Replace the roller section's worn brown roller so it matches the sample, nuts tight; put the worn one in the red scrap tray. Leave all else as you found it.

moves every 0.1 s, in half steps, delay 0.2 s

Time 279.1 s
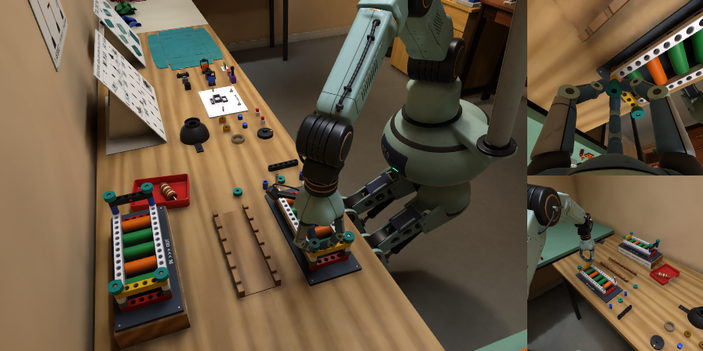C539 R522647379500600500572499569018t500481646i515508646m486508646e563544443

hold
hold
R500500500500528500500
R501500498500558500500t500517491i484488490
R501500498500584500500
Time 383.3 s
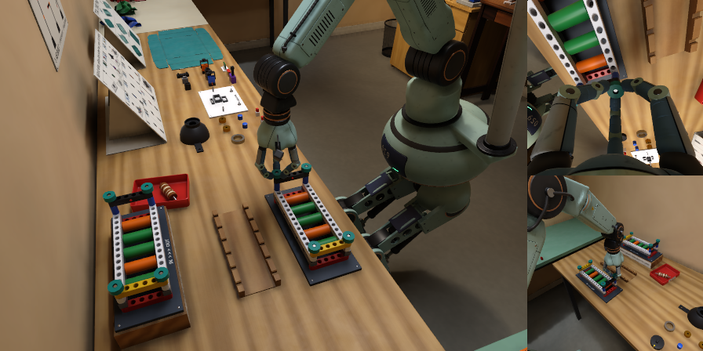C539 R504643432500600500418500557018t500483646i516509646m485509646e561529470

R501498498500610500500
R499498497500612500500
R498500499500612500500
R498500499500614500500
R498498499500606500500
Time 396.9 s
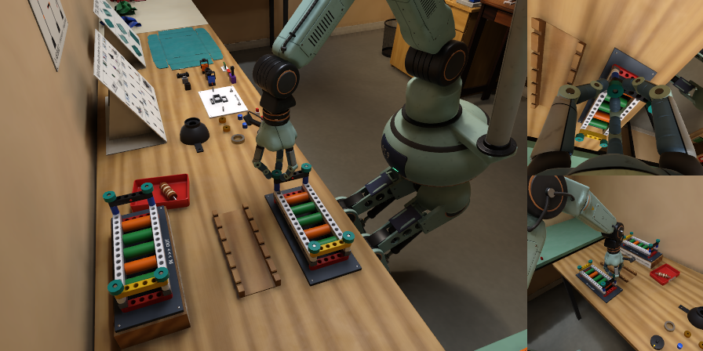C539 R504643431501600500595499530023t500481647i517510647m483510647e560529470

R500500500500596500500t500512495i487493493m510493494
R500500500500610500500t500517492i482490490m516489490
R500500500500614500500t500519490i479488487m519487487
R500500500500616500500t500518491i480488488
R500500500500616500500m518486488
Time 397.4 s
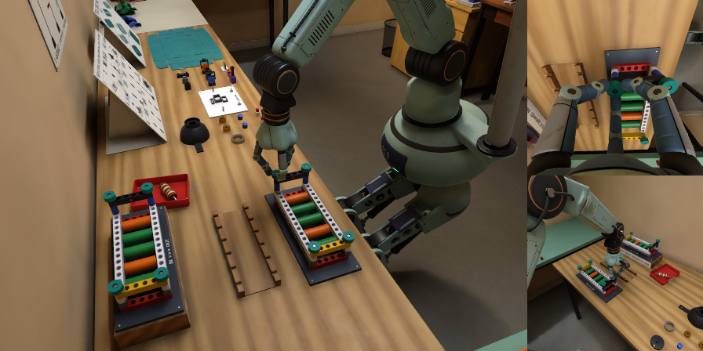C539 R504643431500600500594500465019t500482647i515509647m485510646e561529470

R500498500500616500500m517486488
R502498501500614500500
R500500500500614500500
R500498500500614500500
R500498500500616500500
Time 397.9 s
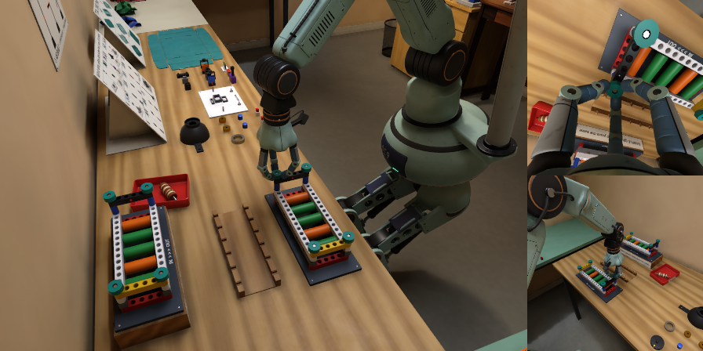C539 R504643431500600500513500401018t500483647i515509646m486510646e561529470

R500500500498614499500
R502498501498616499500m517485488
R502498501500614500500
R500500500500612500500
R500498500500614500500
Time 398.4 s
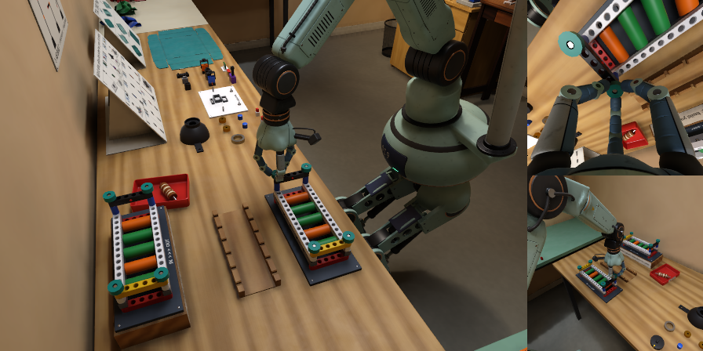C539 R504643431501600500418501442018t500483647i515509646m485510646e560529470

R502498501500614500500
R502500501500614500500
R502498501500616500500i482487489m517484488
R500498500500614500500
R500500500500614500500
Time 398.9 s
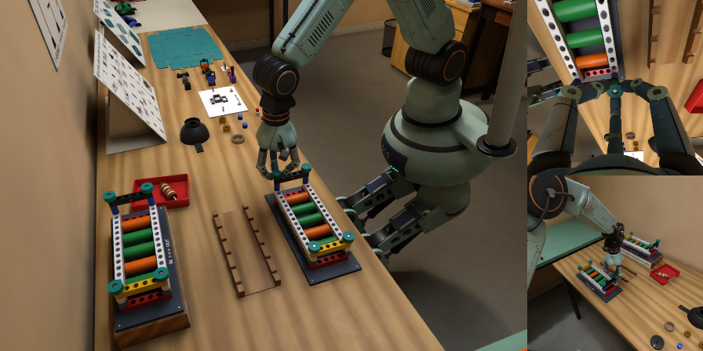C539 R504643431501600500411501545018t500483647i514509646m485509646e560529470

R501498498500614500500
R501498498500612500500
R500500500502614501500
R500498500502614501500
R501498498500608500500
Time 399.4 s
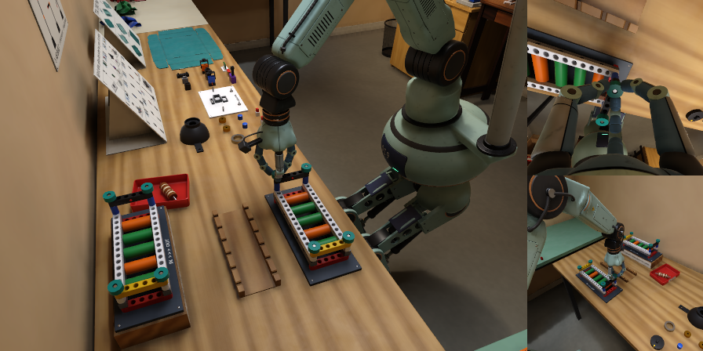C539 R504643432501600500497500600018t500483647i515509646m485509646e560529470

R500500500500568500500
R500498500500522500500
R501498498500504500500t500516493i486488491m514486490
Rt500513494i489490493m511488492
Rt500514494i488490493m512487492
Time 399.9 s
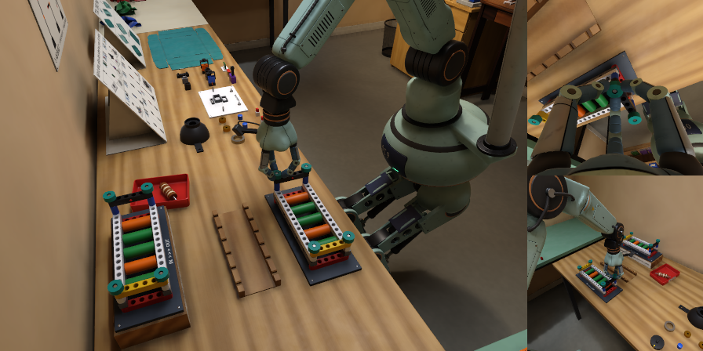C539 R504643432500600501564499576018t500483647i514509646m485509646e560529470

Rt500512495i490492495m510490494
R500500500500498500500t500504498i496497498m503496498
R500500500500494500500t500499500i501500500m499501500
R500500500500484500500t500497500i502501500m497502500
R500500500500470500500t500495500i504502500m496502500
R500500500500436500500t500493499i506503499m494503499
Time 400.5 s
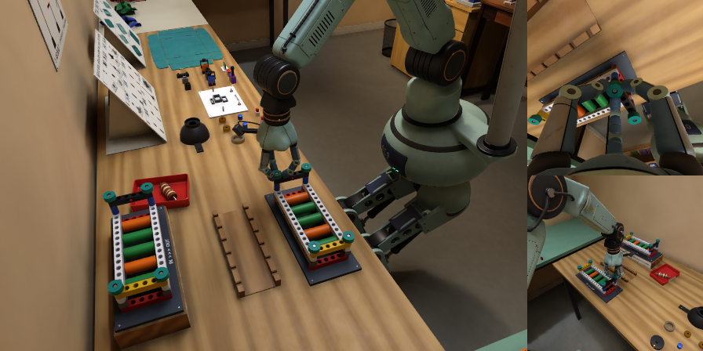C539 R504643432500600500563499577021t500481647i516510647m484509647e561529470

R500500500500404500500t500495499i506503499m496502500
R500500500500388500500i503501500
R500500500500384500500t500501500
R500500500500384500500t500501500
R500500500500384500500
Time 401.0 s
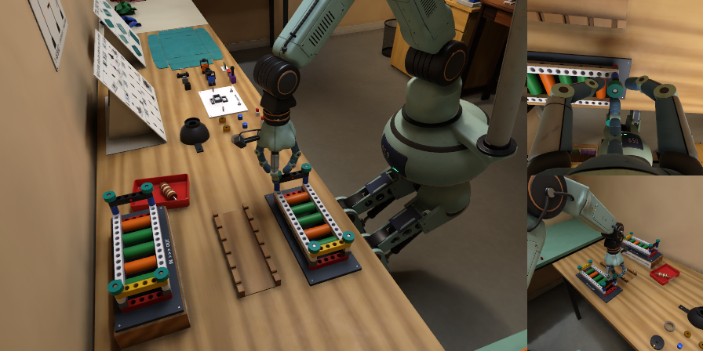C539 R504643432500600500500500600034t500474646i522513646m479512646e561529470

R500500500500382500500
R500500500500382500500
R500500500501384498500
R500500500501384498500
R500500500500382500500
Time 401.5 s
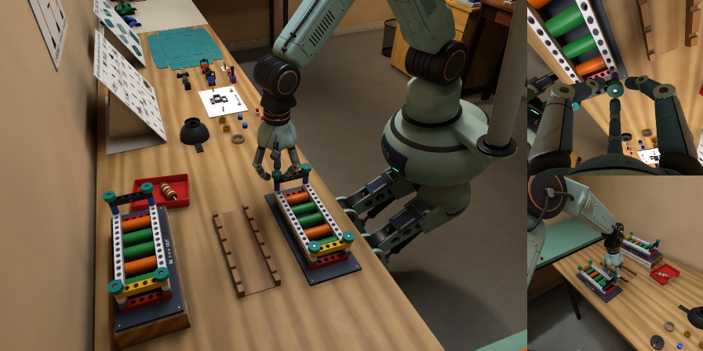C539 R504643431500600500411500545033t500475646i522512647m478512646e561529470

R500500500500382500500
R500500500500384500500
R500500500500382500500
R500500500500384500500
R500500500500384500500
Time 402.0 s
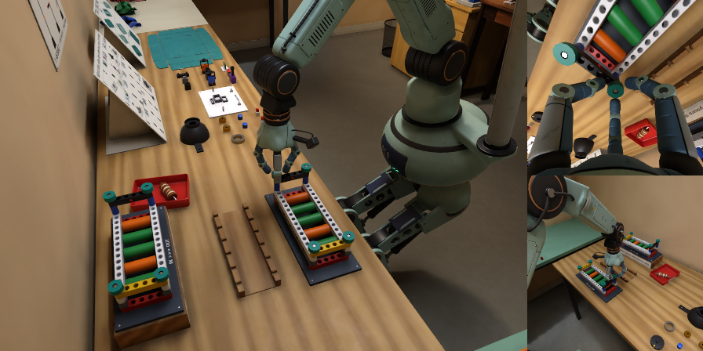C539 R504643431500600500420501440033t500475646i522512647m478512646e561529470

R500500500500384500500
R500500500500384500500
R500500500500384500500
R500500500500384500500
R500500500500382500500
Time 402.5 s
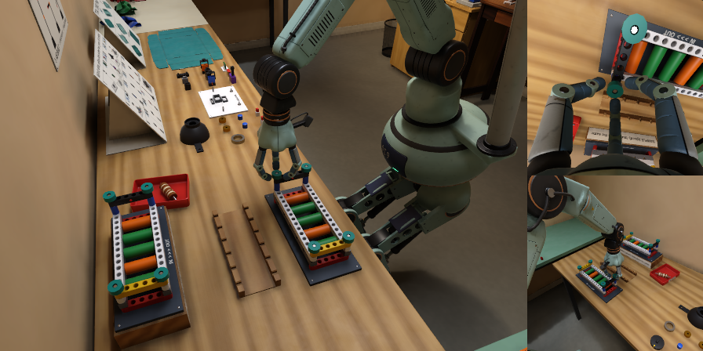C539 R504643431501600500517500401033t500475646i522512647m478512646e561529470

R500500500500384500500
R500500500500384500500
R500500500500390500500
R500500500499430502500
R500500500499476502500
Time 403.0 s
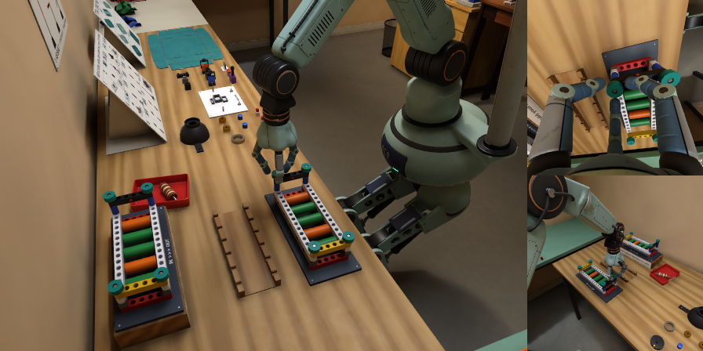C539 R504643432501600500595499470033t500475646i522512647m478512646e560529470

hold
hold
R500500500500502500500t500505500i496498500m504498500
R500500500500504500500
R500500500500506500500i495498500m504498500
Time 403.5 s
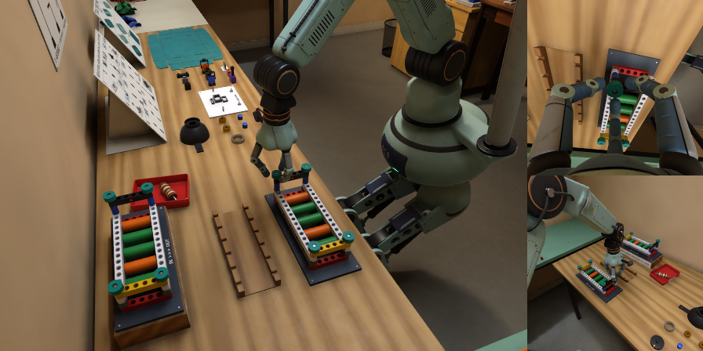C539 R504643432500600500600500501033t500475646i522512647m478512646e561529470

R500500500500510500500t500505500i495497500m504498500
R500500500500516500500t500505500i496497500m504498500
R500500500500526500500t500500501i495497500m504498500
R500500500500562500500t500503498i495498498m504497498
R500502500501598498500t500510495i488494493m511492494
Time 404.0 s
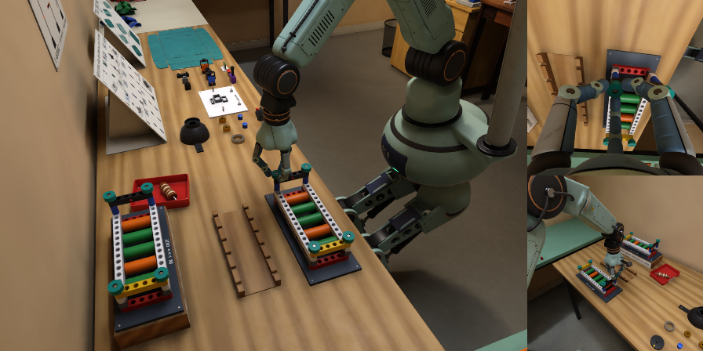C539 R504643431500600500600500490022t500481647i516509647m483510647e561529470

R500502500501614498500t500516492i481490488m517488489
R500500500500616500500t500517492i480489487m519488488
R500498500500618500500t500516492i481489488
R500498500500614500500
R500500500500616500500
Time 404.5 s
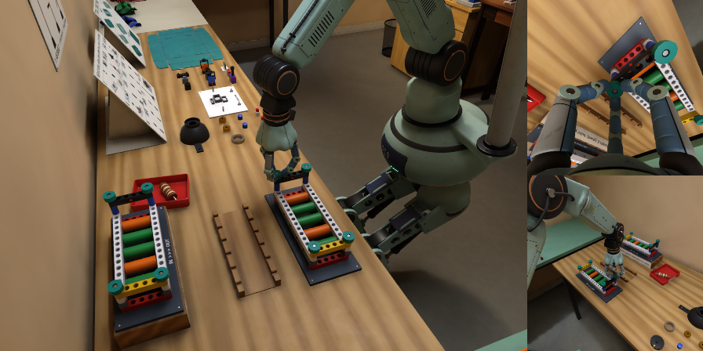C539 R504644431500600500551500414019t500482646i515509646m484509646e560529470

R502498501500618500500
R502498501500616500500
R500498500500616500500
R500498500500618500500
R500498500500616500500
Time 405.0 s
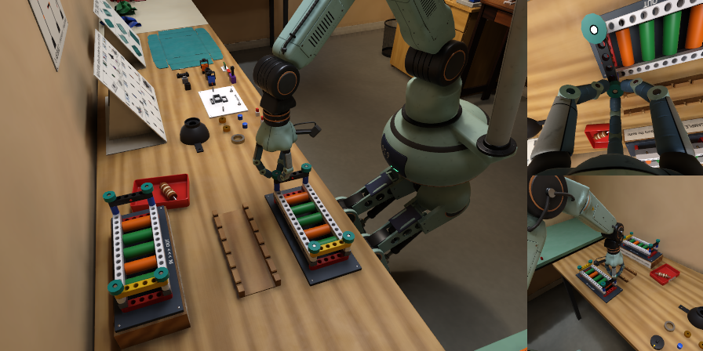C539 R504644431500600501446501416019t500483646i515509646m485510646e560529470

R501498498500616500500
R501498498500618500500
R501498498499618502500i479491488m516486489
R498498499499610502500i477493488m514484490
R500498500500586500500t500510495i483501493m506484493
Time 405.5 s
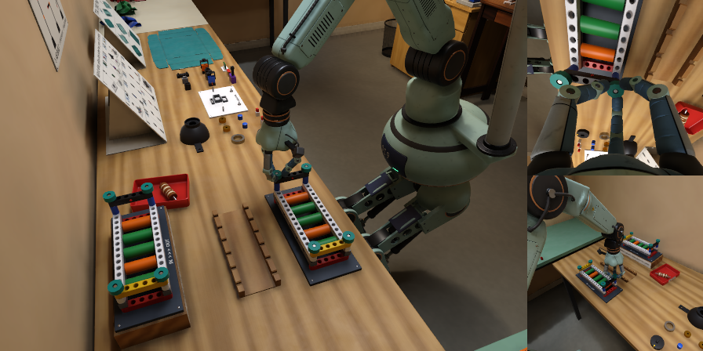C539 R504644431501600501400501510018t500483646i517505646m488513646e560529470

R500498500500556500500t500511495i480502492m507481492
R500498500500542500500t500513494i477502491m508479491
R500500500500494500500t500514493i476503490m509477490
hold
Ri476504489m509476489
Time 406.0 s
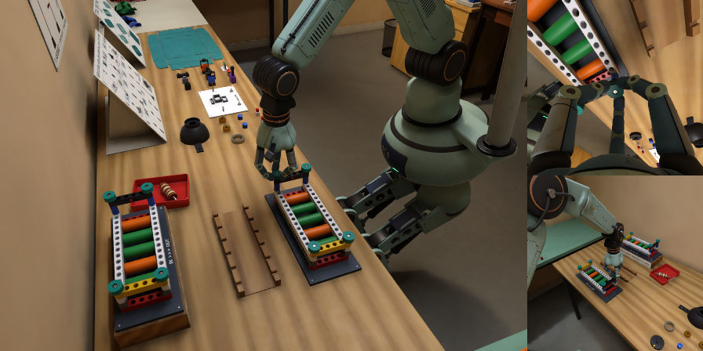C539 R504644431501600501423500564018t500483646i517502646m489514645e560529470

R502500501500500500500t501514493
hold
Rt501510495i483499492m510484491
R502498501t500504499i494500498m503494498
Rt500499500i501501500m499500500
R502496501t500497500i502502500m497501500
R502494501t500495500i504503500m495501500
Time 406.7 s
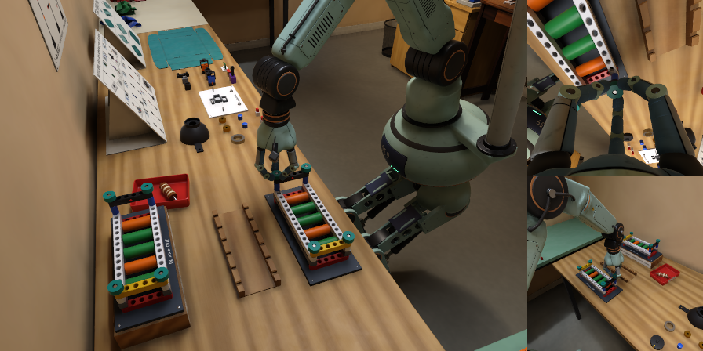C539 R504644431501600501417500556018t500483646i516503646m487513646e560529470

Rt500490500i507508500m491501500
Rt500493500i507509500m492500500
Ri504507500
Ri501503501m497499501
R498498499t500493501i505504501m493503501
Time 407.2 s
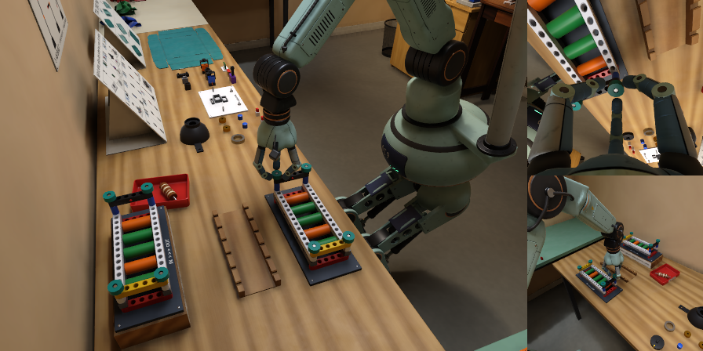C539 R504643431501600501417500556035t500474646i523510646m479515646e561529470

R498484499t500481501i515510501m483509501
R500466500t500475500i520513500m479512500
R505442503
R508424507
R513418510t500497500
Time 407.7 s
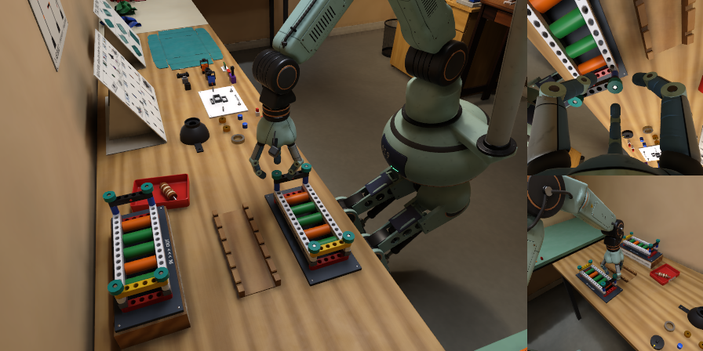C539 R504639431501600501417500556067t500457647i536520647m465521647e562527471

R517424510
R516446509m499500500
R509468508
R504486505
R502496501
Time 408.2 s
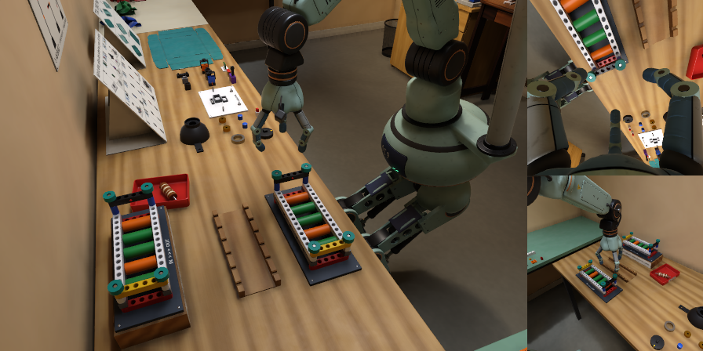C539 R508620434500600500417500556088t500448647i545526647m455526647e572520477

hold
hold
hold
hold
hold
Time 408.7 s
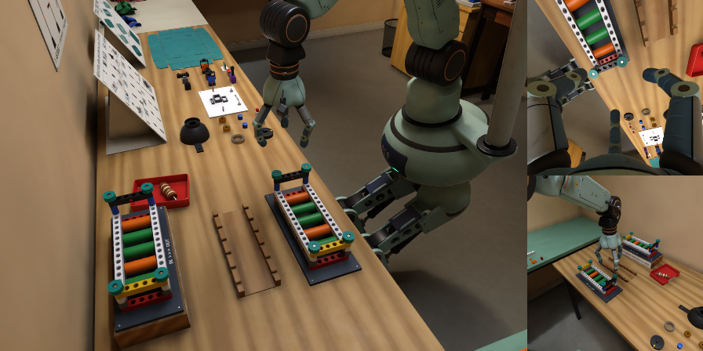C539 R508618434501600501417500556088t500448647i545526647m455526647e573519478

hold
hold
hold
hold
hold
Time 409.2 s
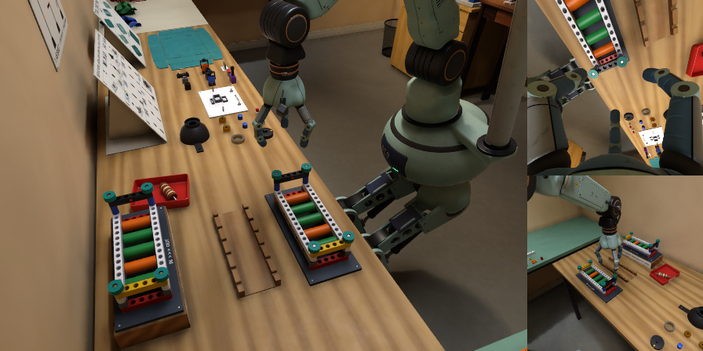C539 R508618434501600501417500556088t500448647i545526647m455526647e573519478

done
